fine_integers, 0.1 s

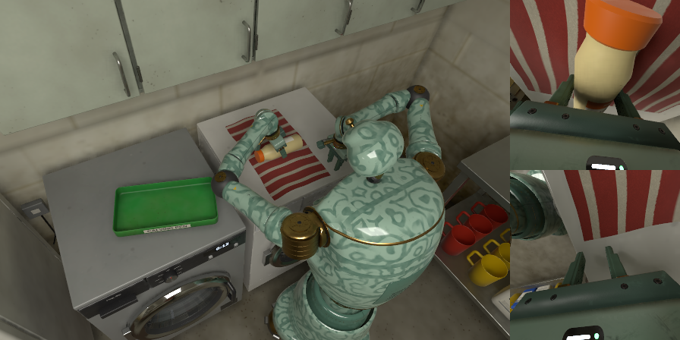R 374 -153 48, 0 0 -100, 100 -5 0, 38. L 542 -1 48, -2 -38 -92, 100 -4 0, 66. Base. Camera -198 601 1105, 51 -34 -79, -50 -87 5
37427,-15332,4780,-22710,-21690,8,3790,54182,-124,4829,20478,19694,-4090,6563,0,0,0

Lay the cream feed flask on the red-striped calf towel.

37391,-15314,4799,-22713,-21692,5,3789,54083,-553,3098,20469,19674,-4087,6017,5,-10,-1
